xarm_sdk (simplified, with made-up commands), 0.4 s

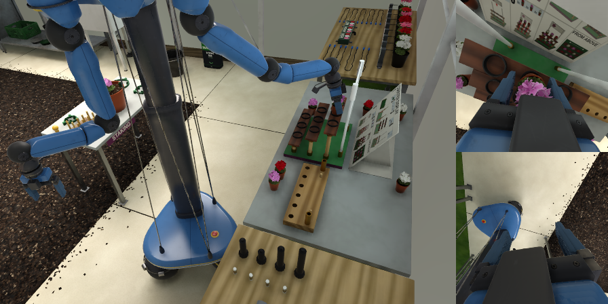R 266 -451 220, 0 0 -100, 0 -100 0, 94. L -61 831 229, 8 28 -96, 96 -26 0, 68. Base. Camera 1147 230 1097, -75 3 -66, 11 99 -8
right.set_servo_cartesian([265.6, -450.6, 220.2, 180.0, 0.0, 0.0])
right.set_gripper_position(850)
left.set_servo_cartesian([-60.7, 830.9, 228.6, 179.9, -17.2, 74.7])
left.set_gripper_position(613)
base.move(0.0, 0.0, 0.0)

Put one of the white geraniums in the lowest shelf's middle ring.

right.set_servo_cartesian([265.7, -450.8, 220.1, 180.0, 0.0, 0.0])
left.set_servo_cartesian([-60.1, 830.3, 291.6, 179.8, -17.1, 74.8])
base.move(0.1, 0.0, 0.0)
